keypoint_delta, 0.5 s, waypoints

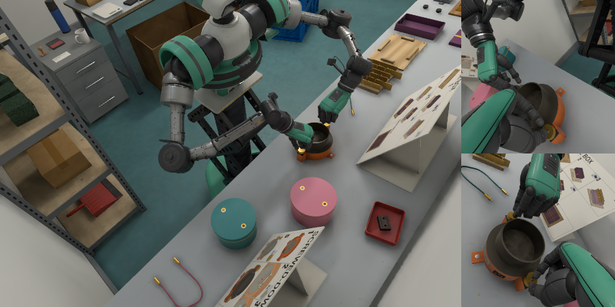R 135 850 691, -1 100 -1, 100 1 2, 0, tips 15 36 125, 16 58 125, 6 43 75, -10 40 66, -21 39 60. L 246 846 804, 1 100 0, 83 -1 56, 0, tips 15 -37 124, 16 -56 125, 7 -43 74, -10 -40 66, -21 -39 60. Base. Camera 1778, -10 77 62, 99 13 0

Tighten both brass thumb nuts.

R502517500502499501502499497t500501500i499500500m500500500r500500500l500500500 L503519501503500499493499498t499500500i499499500m500500500r500500500l500500500 B500501500
